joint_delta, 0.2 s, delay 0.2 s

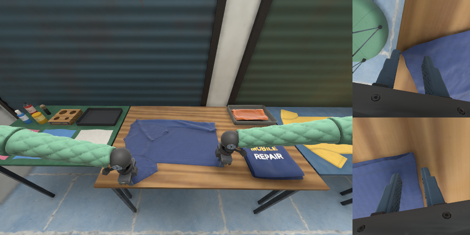R joints 87 59 -121 130 66 -66 -10, 518 -257 835, -1 0 -100, -100 5 1, 30. L joints 84 59 -123 140 56 -69 -1, 422 234 836, 0 0 -100, 100 0 0, 34. Torso joints 750. Base. Head 0 41. Camera 146 0 1516, 75 0 -66, 0 -100 0

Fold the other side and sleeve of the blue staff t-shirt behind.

R493499499491495506496500 L491488502489496504505500 E500500
